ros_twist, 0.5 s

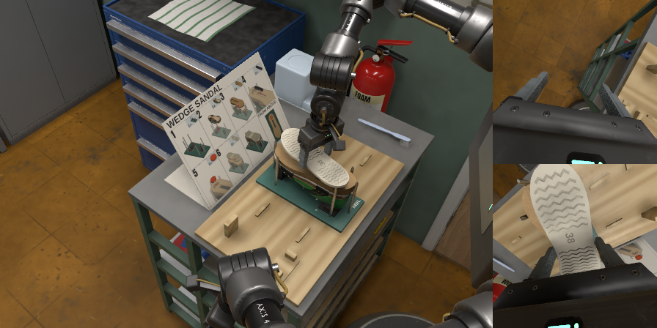R 464 -209 196, 5 -2 -100, 63 77 1, 75. L 580 271 167, 39 -4 -92, -11 -99 0, 98. Base. Camera 390 642 1096, 20 -64 -74, -96 -30 0

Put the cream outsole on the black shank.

right_twist: {linear: {x: -0.007, y: -0.018, z: -0.001}, angular: {x: 0.02, y: 0.00, z: 0.53}}
right_gripper: {position: 0.065}
left_twist: {linear: {x: 0.000, y: 0.000, z: 0.000}, angular: {x: 0.00, y: 0.00, z: 0.00}}
left_gripper: {position: 0.098}
cmd_vel: {linear: {x: 0.000, y: 0.000}, angular: {z: 0.000}}
